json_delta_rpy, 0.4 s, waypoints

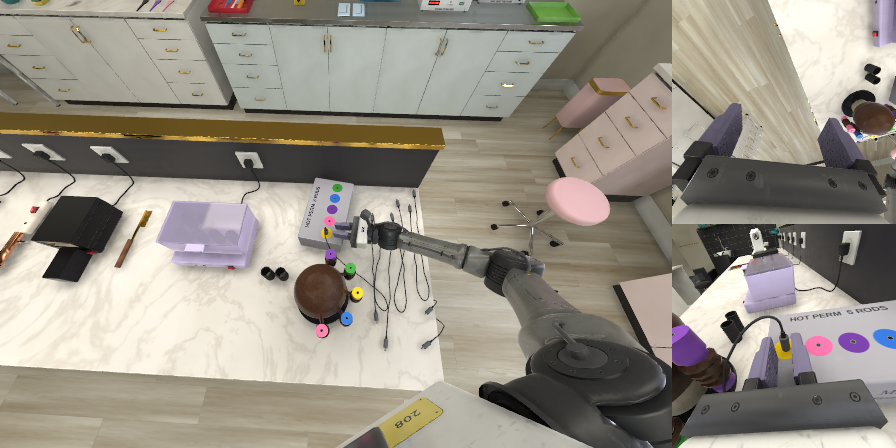R 498 -171 123, 58 80 -13, 81 -58 3, 20. L 299 470 480, 0 0 -100, 42 -91 0, 94. Base. Head -26 64. Camera 215 -27 821, 39 -19 -90, -44 -90 0

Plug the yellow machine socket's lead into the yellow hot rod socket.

{"right": {"position": {"x": -2.1, "y": -41.2, "z": 0.6}, "rotation": {"roll": -17.7, "pitch": -2.1, "yaw": 15.0}}, "left": {"position": {"x": 0.8, "y": -0.4, "z": -0.1}}, "base": {"forward": -0.2, "left": -0.1, "turn_left": 0.0}}
